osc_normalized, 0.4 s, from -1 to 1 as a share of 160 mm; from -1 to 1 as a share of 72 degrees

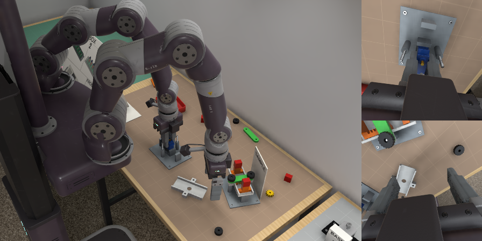R 306 -353 111, -1 1 -100, -52 -85 0, 94. L 340 -74 54, 0 0 -100, -100 0 0, 19. Base. Camera -235 -892 1001, 47 60 -65, 80 -60 1

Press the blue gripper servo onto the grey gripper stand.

[0.000, 0.000, 0.000, 0.000, 0.000, 0.000, -1.00, -0.004, 0.000, -0.080, -0.005, 0.005, 0.000, 1.00, 0.000, 0.000, 0.000]
